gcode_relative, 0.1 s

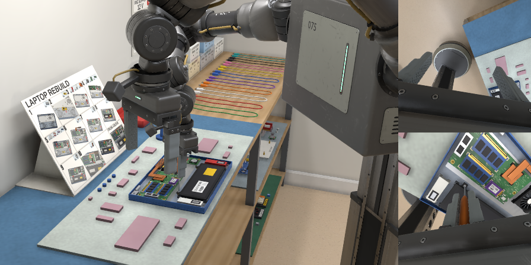R 331 -353 90, 0 0 -100, 27 -96 0, 14. L 531 123 371, 0 0 -100, 34 -94 0, 110. Base. Camera 742 981 766, -31 -88 -37, -95 31 4

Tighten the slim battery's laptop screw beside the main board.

T1 G91 G1 X0.0 Y0.0 Z0.8 A-0.3 B0.1 C12.7 S0.0
